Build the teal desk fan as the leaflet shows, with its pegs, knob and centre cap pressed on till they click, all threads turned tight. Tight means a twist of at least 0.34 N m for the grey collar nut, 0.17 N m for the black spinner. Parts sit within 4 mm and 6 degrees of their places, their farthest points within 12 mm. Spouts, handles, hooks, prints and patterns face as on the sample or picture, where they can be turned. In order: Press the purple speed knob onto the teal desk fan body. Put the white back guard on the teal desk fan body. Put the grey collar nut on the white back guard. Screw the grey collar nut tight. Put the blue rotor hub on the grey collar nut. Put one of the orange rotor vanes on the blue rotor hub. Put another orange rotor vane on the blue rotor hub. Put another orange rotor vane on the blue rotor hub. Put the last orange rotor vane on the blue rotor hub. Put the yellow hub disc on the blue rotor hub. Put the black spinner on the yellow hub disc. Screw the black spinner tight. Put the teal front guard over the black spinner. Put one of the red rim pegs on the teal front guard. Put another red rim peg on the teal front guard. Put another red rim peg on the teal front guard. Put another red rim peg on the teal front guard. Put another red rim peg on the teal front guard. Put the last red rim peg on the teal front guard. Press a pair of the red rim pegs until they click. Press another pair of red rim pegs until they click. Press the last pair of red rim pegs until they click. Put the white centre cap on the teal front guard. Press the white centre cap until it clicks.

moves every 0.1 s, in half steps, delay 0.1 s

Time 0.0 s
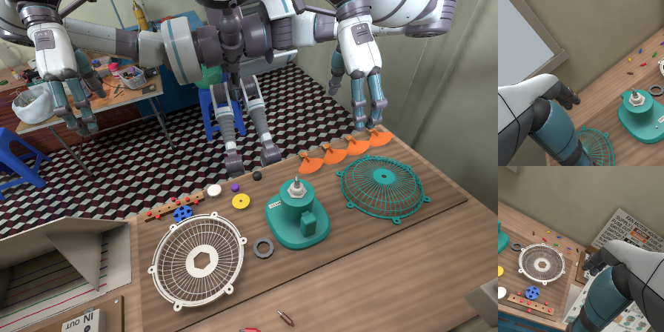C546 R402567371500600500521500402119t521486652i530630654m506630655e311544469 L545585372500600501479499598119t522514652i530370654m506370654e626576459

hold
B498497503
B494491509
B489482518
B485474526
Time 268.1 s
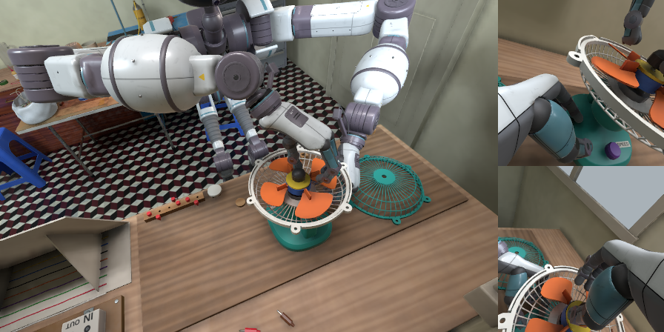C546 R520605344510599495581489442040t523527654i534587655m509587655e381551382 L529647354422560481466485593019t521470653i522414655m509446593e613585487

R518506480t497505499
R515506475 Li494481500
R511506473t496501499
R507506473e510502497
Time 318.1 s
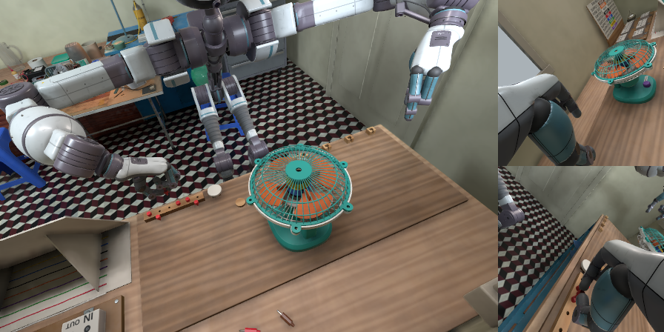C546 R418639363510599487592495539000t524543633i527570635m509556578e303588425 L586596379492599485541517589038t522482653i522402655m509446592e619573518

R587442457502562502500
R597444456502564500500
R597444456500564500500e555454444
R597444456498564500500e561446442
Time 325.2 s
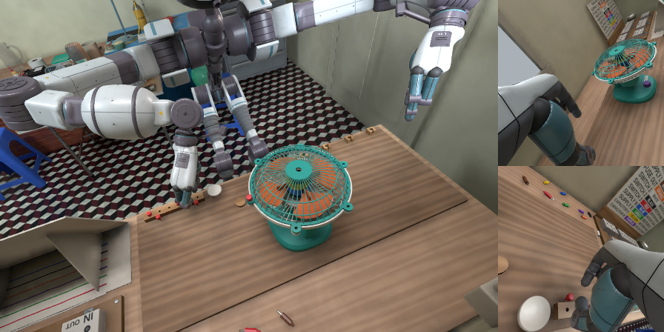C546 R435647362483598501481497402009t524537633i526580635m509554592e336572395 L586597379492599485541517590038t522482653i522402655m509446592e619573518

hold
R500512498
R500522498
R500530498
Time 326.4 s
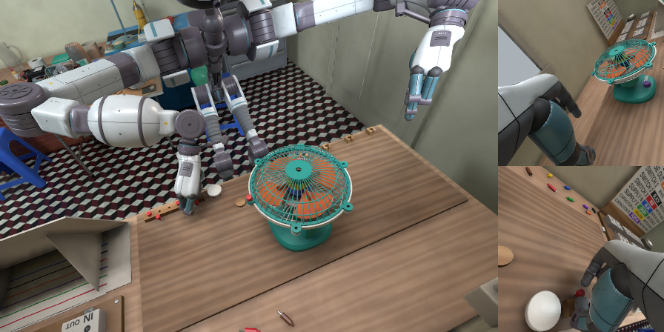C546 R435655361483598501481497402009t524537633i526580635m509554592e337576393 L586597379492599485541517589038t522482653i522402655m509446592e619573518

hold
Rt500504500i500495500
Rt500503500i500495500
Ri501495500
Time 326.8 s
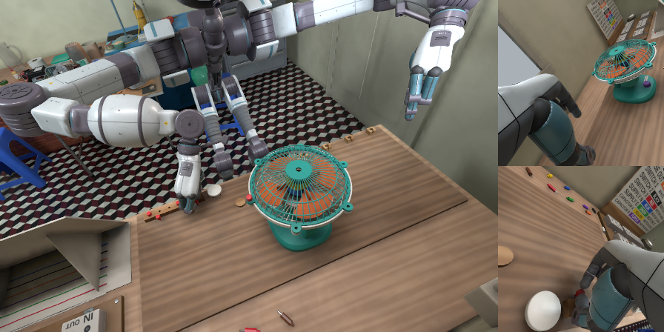C546 R435655361483598501481497402002t524541633i527574635m509554592e337576393 L586597379492599485541517589038t522482653i522402655m509446592e619573518

Rt500503500i501495500
Rt500500499i500499499
Rt501503498i501497498m500500498
Rt501506496i501494496m500499496
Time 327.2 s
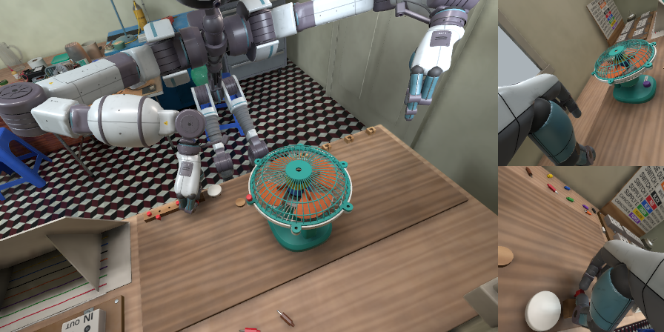C546 R435655361483598501481497402000t524542633i527571636m509554592e337576393 L586597379492599485541517589038t522482653i522402655m509446592e619573518

Rt501507496i501493496
R500492500t501508497i501492497m500500496
R500484500m500500496e496486504
R500476500m500500496
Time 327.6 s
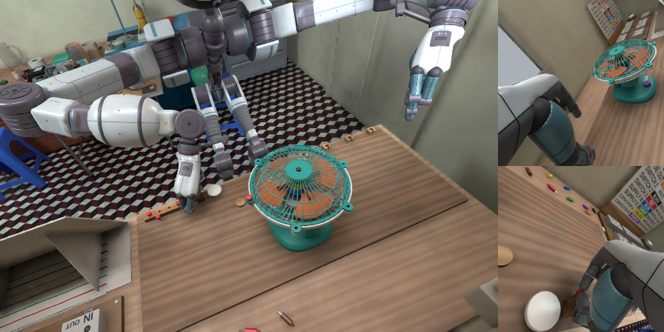C546 R435654361483598501482497402000t524543633i527570635m509553588e337576393 L586597379492599485541517590038t522482653i522402655m509446592e619573518

R502474500m500500496
R502472500m500500496
R500474500
R498482500m500501497
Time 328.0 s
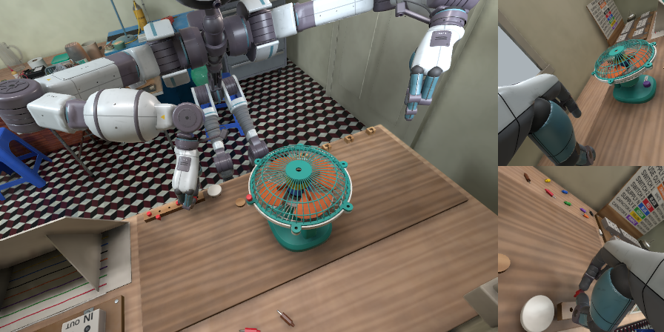C546 R435649361483599501482497402000t524543633i527570635m509553583e337573394 L586597379492599485541517590038t522482653i522402655m509446592e619573518

hold
R500500500
Rm500501498
hold
R506494499
R516480498500498498500
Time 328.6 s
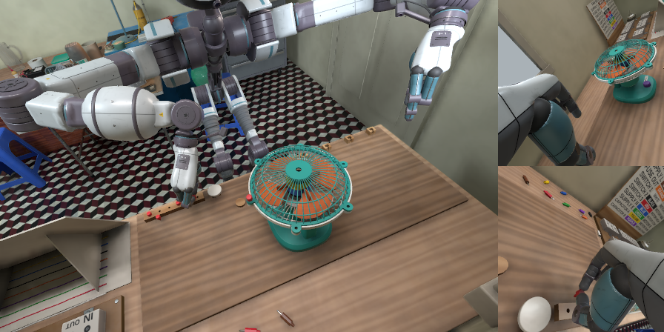C546 R435648361483598501482497402000t524543633i527570635m509555579e336573394 L586597379492599485541517590038t522482653i522402655m509446592e619573518

R535460496500494498500e519474492
R553438496500490498500e534460488
R567422495500490498500e546454483
R571416494502488498500e550456483
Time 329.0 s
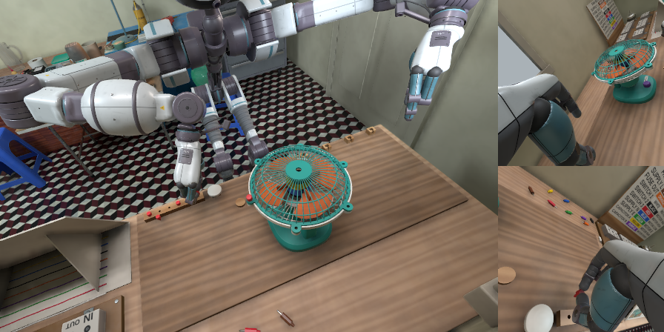C546 R441641361484599500485498401000t524543633i527570635m509555579e340568393 L586596379493599485541517590038t522482653i522402655m509446592e619573518

R571416494502488498500e550456485
R571414492502488498500e552454488
R571416494502488498500e554458488
R571414494502488498500e555458490
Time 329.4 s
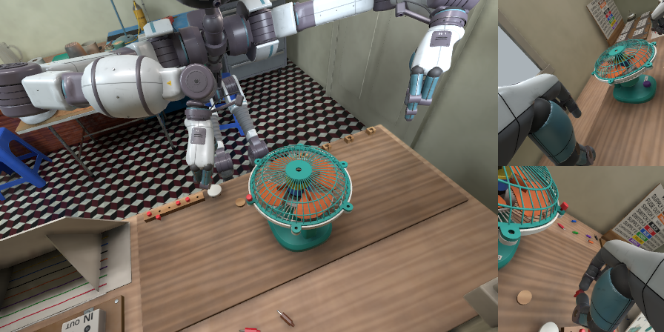C546 R453626360485599500492499400000t524543633i527570635m509555579e351559390 L586597379492599485541517590038t522482653i522402655m509446592e619573518

R571414494502488498500e553454494
R571416492500488498500e555458494
R573416492500488498500e555462494
R573418492500488498500e557462496
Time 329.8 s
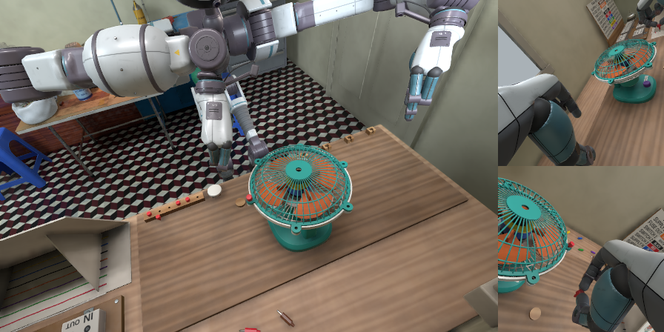C546 R470607358486599500501501400000t524543633i527570635m509555579e362550388 L586597379492599485541517590038t522482653i522402655m509446592e619573518

R581426493502486496500e561464497
R589440492502486496500e571470494
R600460491502486498500e582480489
R606482490500486498500e588488488
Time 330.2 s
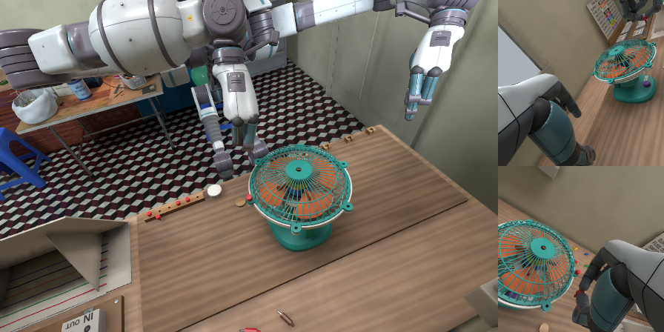C546 R486592356487599501511502401000t524543633i527570635m509555579e375543387 L586596379493599485541517590038t522482653i522402655m509446592e619573518

R610504490500486498500e590500486
R608520490500488496500e588510486
R606528490502488496500e588518486
R606530490502488496500e590518490
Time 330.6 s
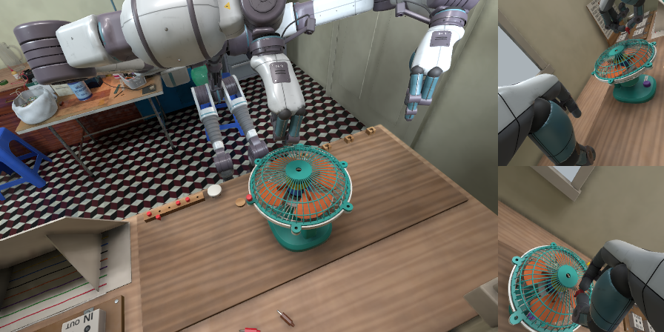C546 R507591354488599501520503402000t524543633i527570635m509555579e393542384 L586597379492599485541517590038t522482653i522402655m509446592e619573518

R608530490500488498500e591518494
R608530490500488498500e591522496
R596536490500488498500e579526497
R575548492500490496500e559532494
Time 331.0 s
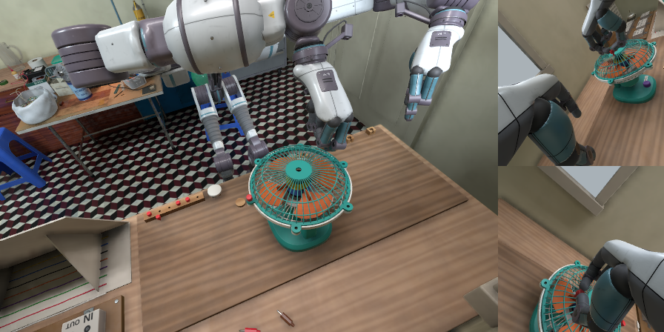C546 R529596352488599502528505404000t524543633i527570635m509555579e412546383 L586597379493599485541517590038t522482653i522402655m509446592e619573518

R547556495e537530494
R521554496e513524493
R504538498
R498520500
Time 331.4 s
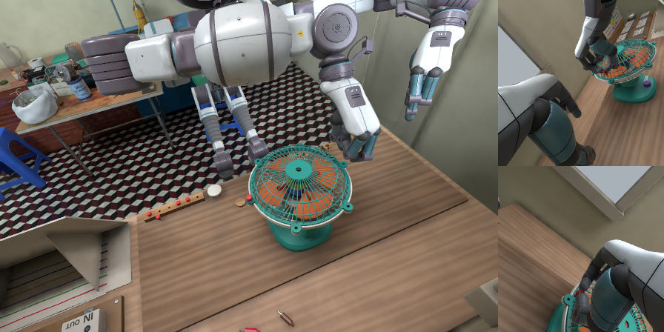C546 R540604351489599502532505405000t524543633i527570635m509555579e422551382 L586597379492599485541517590038t522482653i522402655m509446592e619573518

hold
hold
hold
R498506500500498500500
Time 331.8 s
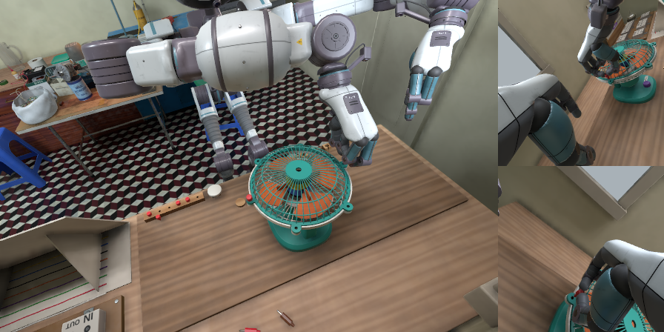C546 R540608351490599502532505405000t524543633i527570635m509555579e421552382 L586597379492599485541517589038t522482653i522402655m509446592e619573518

R498512500502498498500
R498516500
R500514498
R500516500
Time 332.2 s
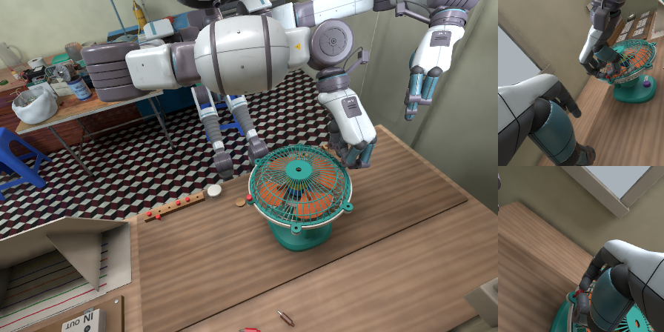C546 R539610351491600502533505406000t524543633i527570635m509555579e420554381 L586597379492599485541517590038t522482653i522402655m509446592e619573518

R500516500
R500514500
hold
hold
